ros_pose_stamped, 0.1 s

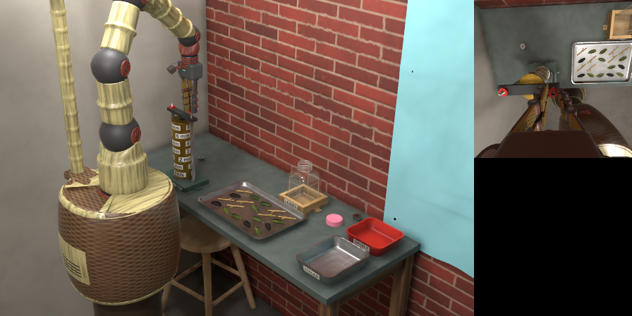R 469 180 1103, 1 0 -100, -6 -100 0, 20. Base. Camera -989 -1632 2046, 61 65 -45, 73 -68 0
pose: {position: {x: 0.4686, y: 0.1804, z: 1.1029}, orientation: {x: 1.000, y: -0.030, z: 0.003, w: 0.000}}
gripper: {position: 0.0200}
base: {forward: 0.0000, left: 0.0000, turn_left: 0.000}

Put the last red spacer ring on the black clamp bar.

pose: {position: {x: 0.4680, y: 0.1812, z: 1.1012}, orientation: {x: 1.000, y: -0.030, z: 0.004, w: 0.000}}
gripper: {position: 0.0113}
base: {forward: -0.0001, left: 0.0001, turn_left: 0.000}
